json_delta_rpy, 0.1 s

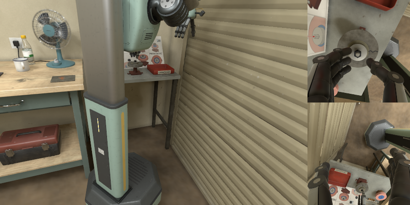R 384 -176 1216, -1 0 -100, -99 16 1, 126, tips 0 -75 145, 23 74 147, 0 74 147, -23 74 147. L 459 276 1002, 0 1 -100, -40 -92 -1, 32, tips 0 25 145, 23 -23 146, 0 -24 146, -23 -24 147. Base. Camera -644 -625 1326, 75 47 -46, 56 -83 6

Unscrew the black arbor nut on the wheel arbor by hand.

{"right": {"position": {"x": 0.0, "y": -0.4, "z": 0.0}}, "left": {"position": {"x": 0.4, "y": 0.8, "z": -6.1}, "rotation": {"roll": 0.0, "pitch": -0.2, "yaw": 0.7}, "grip": 0.22, "thumb": {"thumb_x": 0.0, "thumb_y": -2.7, "thumb_z": -0.5}, "index": {"index_x": 0.0, "index_y": 1.1, "index_z": 0.6}}}
